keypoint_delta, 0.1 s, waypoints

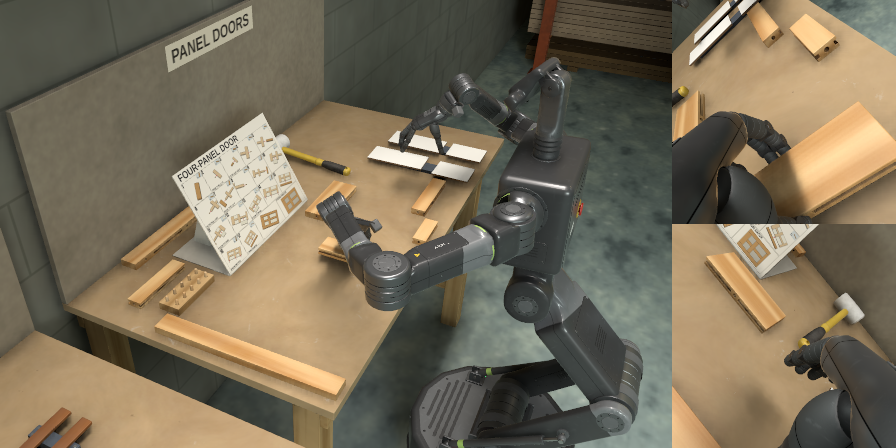R 274 949 1788, 0 100 0, -99 0 11, 96, tips 15 -12 123, 21 106 124, 4 106 125, -13 107 122, -28 104 102. L 68 1061 1408, 0 100 1, -45 1 -89, 53, tips 15 -12 124, 24 -80 125, 6 -80 125, -10 -43 56, -22 -42 50. Base. Camera 1100, 1 57 82, 100 -1 0

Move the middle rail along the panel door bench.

R501500499498500501498498501t500500500i500500500m500500500r500500500l500500500 L502520503507500514493499487t502468493i498517497m500517495r500500500l501501501 B500500500
